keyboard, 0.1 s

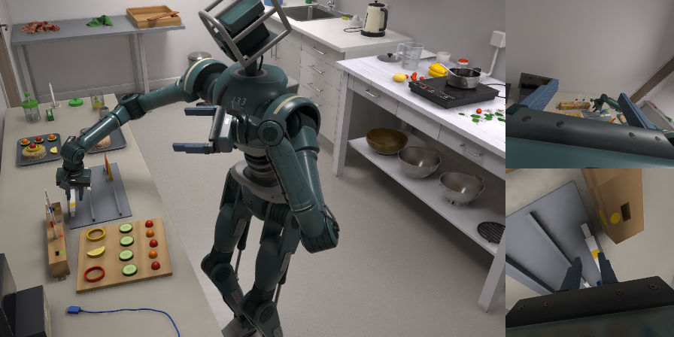R -641 941 1366, -21 96 16, -96 -17 -20, 30. L -159 473 972, -99 7 15, 13 -32 94, 110. Base. Camera 1804, 0 51 86, 100 0 0

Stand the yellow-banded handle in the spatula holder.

R> a6 f3 w2 i3 q2 l2
